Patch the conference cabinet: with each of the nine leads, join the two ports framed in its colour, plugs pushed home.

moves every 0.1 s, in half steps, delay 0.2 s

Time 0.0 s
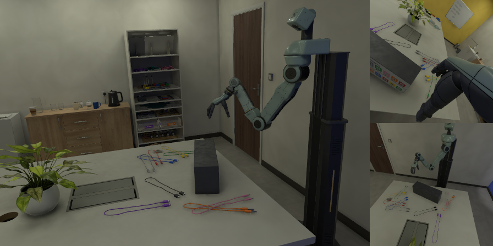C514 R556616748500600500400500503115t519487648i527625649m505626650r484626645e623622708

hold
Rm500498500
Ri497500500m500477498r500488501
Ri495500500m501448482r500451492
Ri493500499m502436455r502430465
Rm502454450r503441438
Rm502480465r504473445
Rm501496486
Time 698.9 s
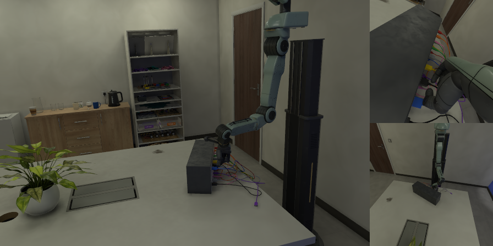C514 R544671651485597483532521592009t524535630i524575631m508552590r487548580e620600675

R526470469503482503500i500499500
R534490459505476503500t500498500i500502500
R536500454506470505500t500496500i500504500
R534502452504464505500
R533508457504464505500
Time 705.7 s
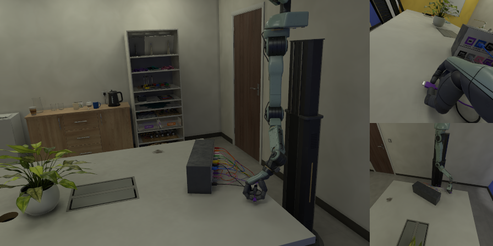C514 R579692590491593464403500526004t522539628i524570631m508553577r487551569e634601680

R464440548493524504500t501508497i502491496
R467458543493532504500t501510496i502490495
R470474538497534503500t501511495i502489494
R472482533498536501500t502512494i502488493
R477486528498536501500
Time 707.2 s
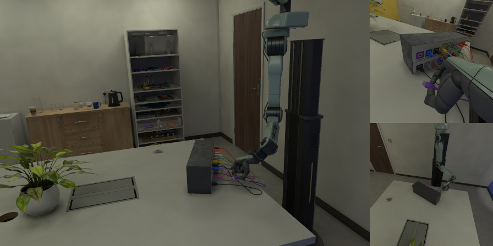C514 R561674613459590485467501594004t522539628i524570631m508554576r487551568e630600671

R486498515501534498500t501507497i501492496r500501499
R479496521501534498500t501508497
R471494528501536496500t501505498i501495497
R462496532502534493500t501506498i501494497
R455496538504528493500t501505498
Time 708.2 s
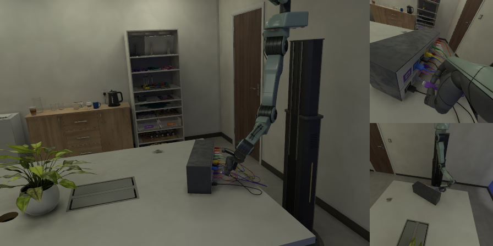C514 R547672627465593507515498599004t523539628i524570631m508555575r487552567e616595657

hold
hold
hold
hold
R492500500
R480498502499500498500
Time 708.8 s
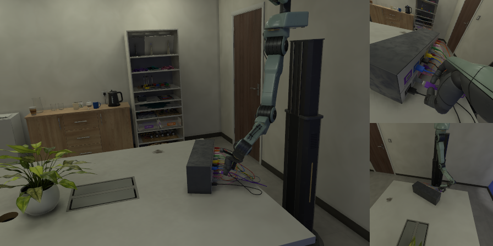C514 R547672627465593508516498599004t523539628i524570631m508555575r487552567e615595657

R466498504501500496500
R458498506500500494500
R464498506
R476498503
R486500502
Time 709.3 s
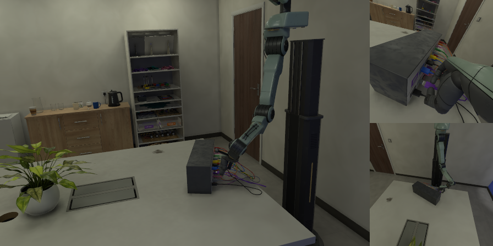C514 R538672628468595508516497599004t523539628i524570631m508555575r487552567e609593654

R494500502
R498498501
hold
R498500501
hold
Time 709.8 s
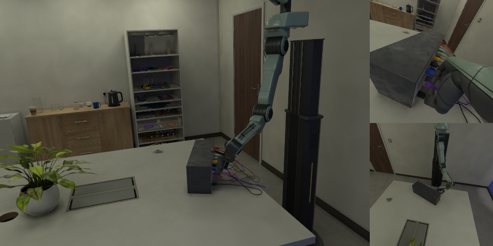C514 R536672628468594508516497599005t523539628i524570631m508555575r487552567e608592653

Rt500506498
Rt500505498
hold
R496500501
R492500502500502500500
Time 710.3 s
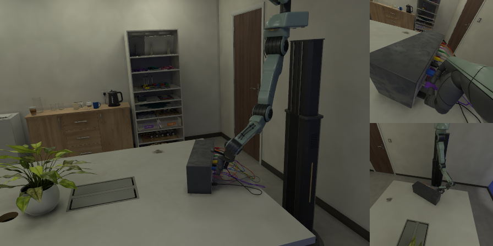C514 R536672628468594508516497599005t522539628i524570631m508555575r487552567e608592653

R490502503t501506498
R490502503t501508497i501493496r500499501
R492502502t501509497i501492496
R490500503498502501500t502510496i502491495
R490500503t502511495i502489494
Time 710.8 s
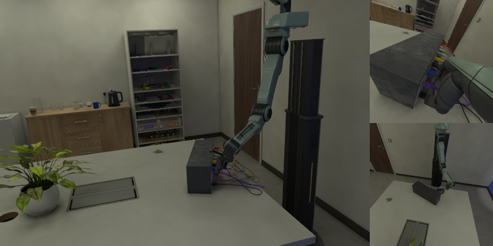C514 R534672628468594509517497598004t522539628i524570631m508555575r487551568e606591652

R490502503t502513494i502488493
hold
Rt502513495
hold
R494502502
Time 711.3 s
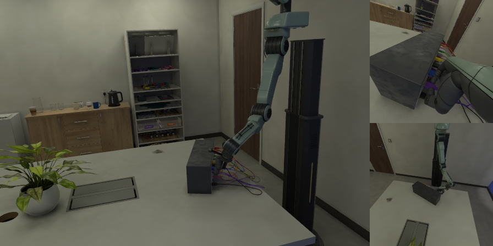C514 R534672628468594509518497598004t522539628i524570631m508555575r487551568e605591652

hold
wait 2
R494502500t503516492i503486491m500499501
R494502500498502501500t504525487i505478485
R492502500t505528484i506475482
R487502500498502499500t504530483i506473481
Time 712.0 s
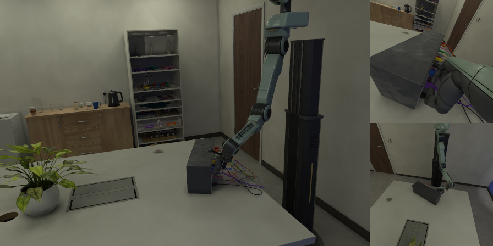C514 R533672628468594509519497598004t522539628i524570631m508554576r487551568e605591652

R485502500498502499500
R485502500498502501500t505529482
R484502501498502501500i506472479
R481502499
hold
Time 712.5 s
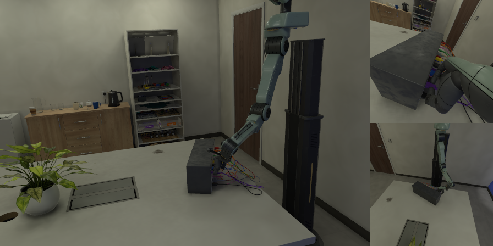C514 R532672628468594509521498598003t521540629i524570631m508554576r487551568e603590650

R483502499496500501500
hold
hold
R490502501
R496500501t504522487i505478485
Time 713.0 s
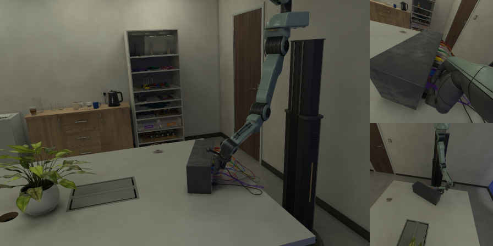C514 R532672629468594509522498598003t521540629i524570631m508554576r487551568e603590651

R498500501t501508496i501492496
R496500499t500499500i500501500
R497498497
R497496497t500499500i500501500
R497496497t500498500i500501500
